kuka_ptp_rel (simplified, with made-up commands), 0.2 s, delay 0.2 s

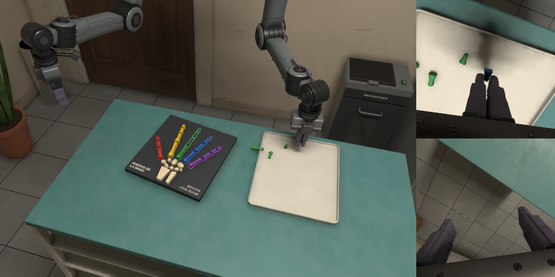R joints 29 3 0 79 9 -108 22, 583 -277 187, 0 1 -100, 52 85 0, 94. L joints -12 -9 41 111 15 -96 -34, 249 469 57, 1 0 -100, -38 92 0, 8. Torso joints 574. Base. Camera 1099 608 892, -60 -36 -72, -51 86 0

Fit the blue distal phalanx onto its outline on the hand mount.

R: PTP_REL {A1 0.00, A2 -0.03, A3 0.00, A4 -0.09, A5 0.01, A6 0.10, A7 0.01}
L: PTP_REL {A1 -2.96, A2 3.00, A3 -9.15, A4 1.57, A5 6.26, A6 -0.22, A7 19.91}
L: GRIP(0.0)
